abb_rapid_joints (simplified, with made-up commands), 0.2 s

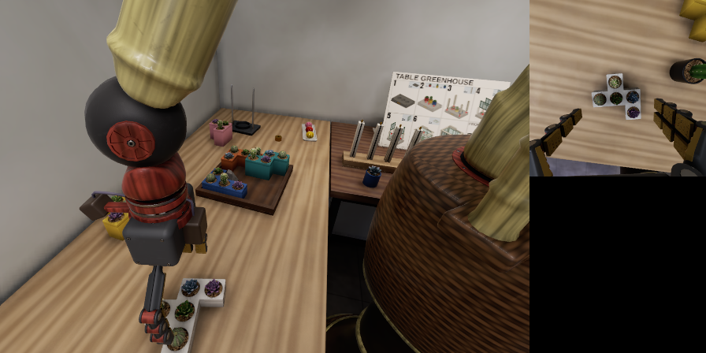R joints -79 26 37 88 -1 28 -165, 141 550 93, 1 1 -100, 90 -44 0, 132. Torso joints 365. Base. Camera -101 534 464, 74 -36 -57, -41 -91 4
MoveAbsJ [-78.7,25.5,37.0,88.3,-0.6,28.3,-164.8], v10, fine, tool0;
g_MoveTo 131.8;
Set_torso [365.5];
Set_base [0.0,0.0,0.0];

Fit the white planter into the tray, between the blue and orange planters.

MoveAbsJ [-78.8,25.9,37.0,88.1,0.4,28.3,-167.0], v20, fine, tool0;
Set_base [0.1,0.1,0.0];
